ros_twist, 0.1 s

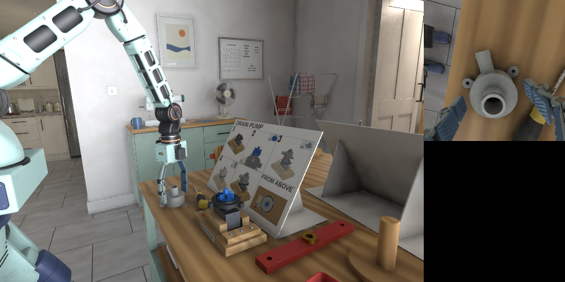R 466 108 38, -1 0 -100, 85 52 -1, 95. Base. Camera 287 -657 374, 39 90 -20, 91 -40 -4

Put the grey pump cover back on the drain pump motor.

twist: {linear: {x: 0.000, y: 0.000, z: 0.000}, angular: {x: 0.00, y: 0.00, z: 0.00}}
gripper: {position: 0.095}
cmd_vel: {linear: {x: 0.000, y: 0.000}, angular: {z: 0.00}}
